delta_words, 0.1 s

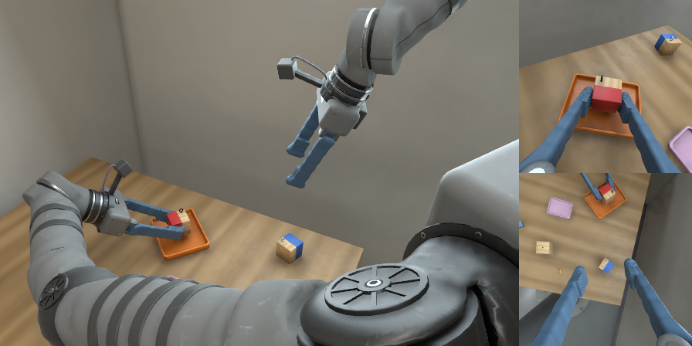R 78 415 612, -34 92 18, 5 -17 98, 60. L -171 633 686, 74 57 36, 44 0 -90, 38. Camera 672, 2 58 81, 100 -3 0

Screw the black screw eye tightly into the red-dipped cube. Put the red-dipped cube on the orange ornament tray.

R right 0 L left 1 down 7 away 1 tipaway 0 close 38
